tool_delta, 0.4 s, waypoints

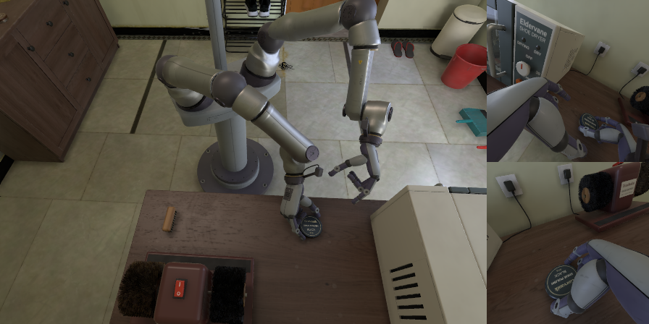R 187 839 254, 55 71 -43, -67 7 -74, 46, tips 17 4 137, 27 98 139, 6 36 98, -11 31 88. L 295 741 346, -73 56 -40, -54 -10 84, 57, tips 17 3 137, 27 -105 138, 5 -36 98, -11 -31 88. Camera 1618, -3 86 51, 100 3 0

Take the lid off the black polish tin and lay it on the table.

R500500500500500500480t501525498i498475497m500499496r500499496 L500501500501500500501t500500500i501500500m500500500r500500500
